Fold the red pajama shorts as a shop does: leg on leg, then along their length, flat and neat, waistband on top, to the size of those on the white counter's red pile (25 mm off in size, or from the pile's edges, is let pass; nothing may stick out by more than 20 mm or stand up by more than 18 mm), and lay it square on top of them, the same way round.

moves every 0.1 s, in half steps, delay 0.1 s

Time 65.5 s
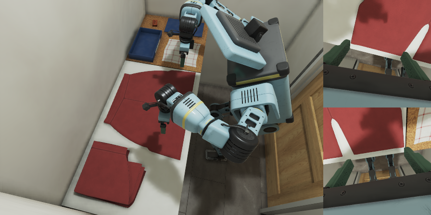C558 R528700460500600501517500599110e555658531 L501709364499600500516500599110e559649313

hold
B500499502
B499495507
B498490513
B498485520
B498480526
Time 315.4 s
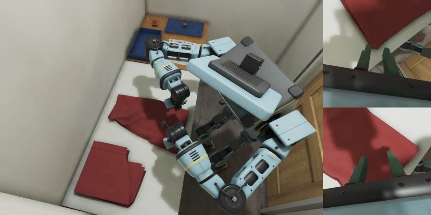C558 R512739400487597520593505537042e487682460 L514741347503599515592492538026e559697278

R531508495500532503500 L503502502499532509500
R532508493500532503500 L503504502497532510503
R531510495500532503500 L505504504497534510500
R528510496500532503500 L505504504499532509500
R525510496500528503497 L505504504500526507500
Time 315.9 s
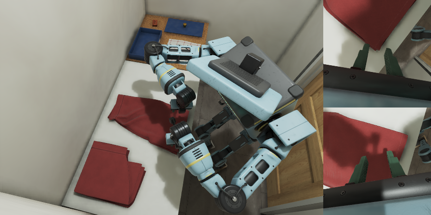C558 R521742399491597524600509504042e486684451 L516742348498599513600502504034e560698278

R524510495500522500500 L503506502501522506500
R524512495500520500500 L502510504501520506500
R521514495500518500500 L504512505502516504503
R519514494500516500500 L505514506500516503500
R516514495500514500500 L504516508500516503500
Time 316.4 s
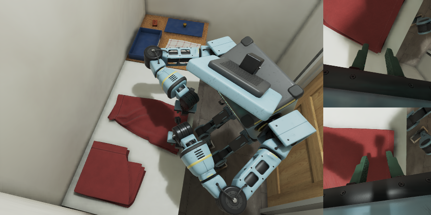C558 R527745398495597525598509485039e486687446 L517745349496599514599506485037e560700277

R515514493499514502500 L503516507502514504500
R514514495500514503500 L503516507502512504500
R514514495502512501500 L504514505500512503500
R511514495500510500500 L504514505502512501500
R508512496500510500500 L501512506502510501500
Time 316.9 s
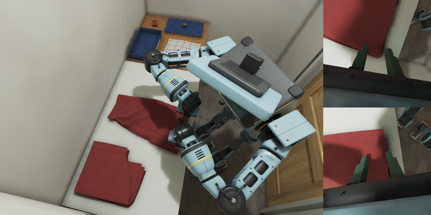C558 R531749396497597526596510474039e486689443 L517749351495599516596509473037e561702277

R507510497500510500500 L500510503500508503500
R504504498 L500506503
L502502501500502500500
hold
hold
R500506500 L500506500500500500503
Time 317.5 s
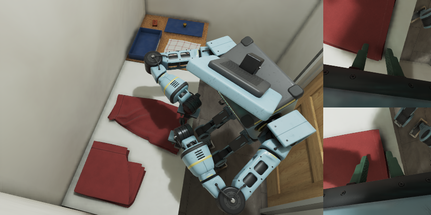C558 R532750396498597526595510469039e486691442 L518750352494599516595510469037e561703277

R500512500 L499512502
R498516499 L499516502
R497518500500500500503 L500518500
R499520502 L500522500e501502498
R499520502e500506500 L497522500e500504500
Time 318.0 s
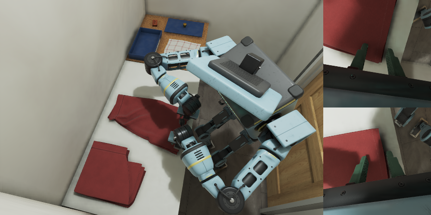C558 R532754396498596526595511470042e486693442 L518754352495599516595510469040e561705278

R498520499e500504500 L497520500
R498518499 L500520500500500500503
R498516499 L500516500
R498514499 L500514500
L499508502
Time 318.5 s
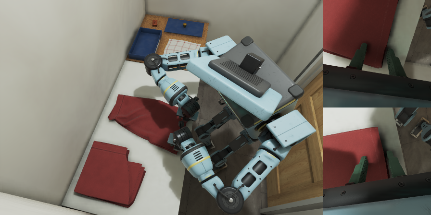C558 R531759396498597526595510470042e487695442 L517760352494599516595510469043e562707278

hold
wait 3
R500502500
R499504502500500500496 L499504502502500501495
hold
R496504502502500501495 L496504502502500501494
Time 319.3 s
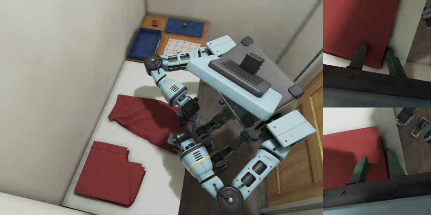C558 R531760396498597526595510470038e487695442 L517760352494599516595510469038e562707278

R493504503 L493504503
R493504503500500503495 L493504503500500503496
R490504503 L493504503
R492504504500500503494 L493504503502500501494
R490504503 L490504503
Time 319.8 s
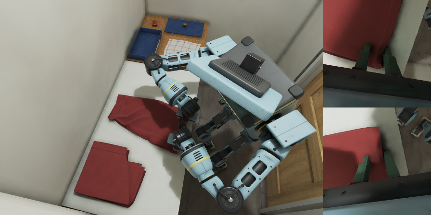C558 R530760396496596526595512470025e487695443 L516760352493598517594512469025e561708278

R493504503502500501496 L493504503500500503496
R493504503 L494504501
R493504503502500501494 L497504500502500501495
R493504503 L494504501
R493504503500500503495 L494504501500500500496
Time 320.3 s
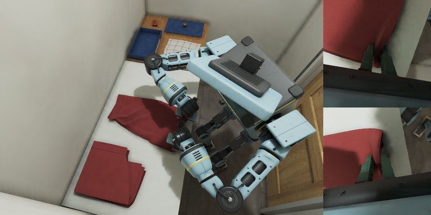C558 R529759396495596527594513470017e487695443 L515760353491598518594514469016e561708279

R493504503 L494504501
R495506504500500500495 L496504502499500502496
R495506504502500501500 L494504501
R495506504 L494504501502500501496
R493506503
